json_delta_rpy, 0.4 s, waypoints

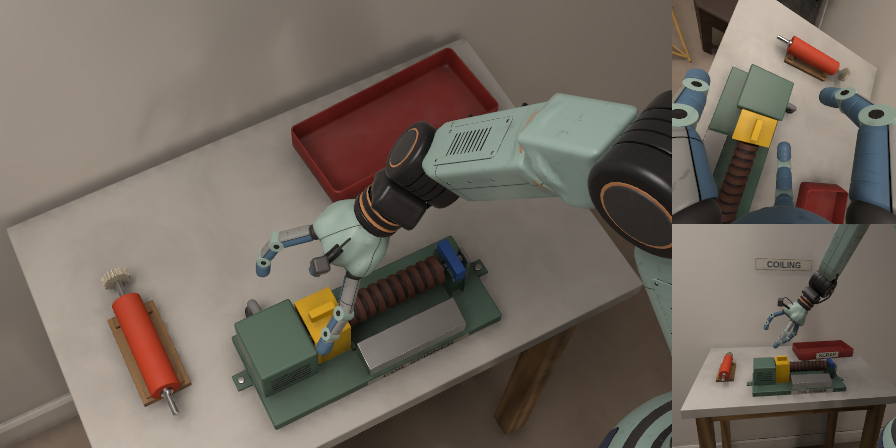R 486 -89 998, 51 37 -78, 61 -79 3, 107, tips 0 -86 145, 42 25 147, -42 25 147. Base. Camera 284 392 2109, 14 -45 -88, -96 -29 -1

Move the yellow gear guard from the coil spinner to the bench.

{"arm": {"position": {"x": 3.3, "y": -17.5, "z": -23.9}, "rotation": {"roll": 5.1, "pitch": -3.6, "yaw": 6.6}, "index": {"index_x": -0.3, "index_y": -0.1, "index_z": 0.0}, "middle": {"middle_x": 0.3, "middle_y": -0.1, "middle_z": 0.0}}}
